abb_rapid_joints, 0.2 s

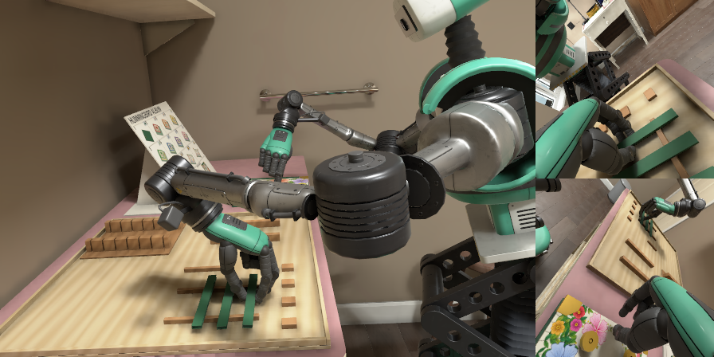R joints 54 38 -21 102 82 -96 -62, 534 -174 67, 22 1 -98, -10 99 -2, 4, tips 15 33 124, 16 61 126, 7 43 74, -10 41 66, -21 39 60. L joints 90 63 -79 92 112 -114 -130, 431 324 22, -3 -2 -100, 96 28 -3, 9, tips 15 -34 124, 24 -57 125, 6 -58 125, -10 -40 61, -21 -40 55. Torso joints 142. Base. Camera 183 928 385, 31 -91 -26, -95 -31 -7
T_ROB_R: MoveAbsJ [54.3,38.3,-21.0,102.2,81.6,-95.6,-61.9], vmax, fine, tool0;
T_ROB_R: g_MoveTo 4.2;
T_ROB_R: Set_thumb [15.1,32.8,124.4];
T_ROB_R: Set_index [15.9,60.9,125.7];
T_ROB_R: Set_middle [6.6,43.1,73.8];
T_ROB_R: Set_ring [-9.5,40.5,66.1];
T_ROB_R: Set_little [-21.2,39.5,59.9];
T_ROB_L: MoveAbsJ [89.8,63.5,-78.7,91.6,112.2,-114.2,-130.3], vmax, fine, tool0;
T_ROB_L: g_MoveTo 8.7;
T_ROB_L: Set_thumb [14.9,-33.9,124.0];
T_ROB_L: Set_index [24.0,-57.4,125.2];
T_ROB_L: Set_middle [6.0,-57.7,125.2];
T_ROB_L: Set_ring [-9.5,-40.2,61.3];
T_ROB_L: Set_little [-20.9,-40.1,55.4];
Set_torso [142.4];
Set_base [0.0,0.0,0.0];

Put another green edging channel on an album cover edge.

T_ROB_R: g_MoveTo 4.0;
T_ROB_R: Set_thumb [15.0,32.7,124.4];
T_ROB_R: Set_index [15.8,61.0,125.7];
T_ROB_R: Set_middle [6.6,43.1,73.9];
T_ROB_R: Set_ring [-9.5,40.6,65.7];
T_ROB_R: Set_little [-21.1,39.5,60.0];
T_ROB_L: MoveAbsJ [89.9,63.5,-78.6,91.6,112.3,-114.4,-130.2], vmax, fine, tool0;
T_ROB_L: g_MoveTo 0.0;
T_ROB_L: Set_thumb [17.1,-55.6,115.8];
T_ROB_L: Set_index [21.6,-47.3,121.7];
T_ROB_L: Set_middle [5.3,-47.9,120.5];
T_ROB_L: Set_ring [-9.5,-40.2,59.2];
T_ROB_L: Set_little [-21.0,-39.5,54.5];
Set_base [0.0,0.1,0.0];
